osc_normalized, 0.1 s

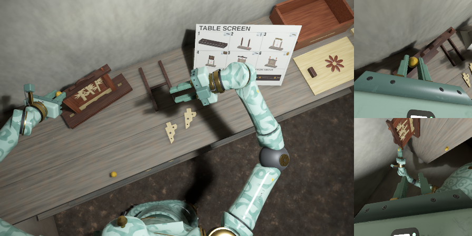R 544 -156 389, -4 91 -40, -58 -35 -74, 30. L 640 280 253, 68 -24 -69, -35 -94 -2, 24. Base. Camera 243 -131 1212, 26 -2 -96, -10 -99 0

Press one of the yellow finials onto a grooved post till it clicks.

[0.000, 0.000, 0.000, 0.000, 0.000, 0.000, 0.46, 0.005, 0.000, 0.040, -0.001, -0.006, 0.000, 1.00, 0.000, 0.000, 0.000]
